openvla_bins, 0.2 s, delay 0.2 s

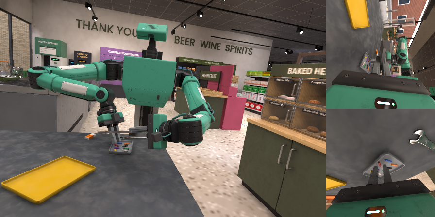R -207 141 836, 27 96 -8, 57 -9 81, 14. L -104 82 658, -89 7 45, -1 -99 13, 6. Camera 343, 11 -98 -18

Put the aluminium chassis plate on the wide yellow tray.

133 103 120 122 126 126 34 128 128 128 128 128 128 0
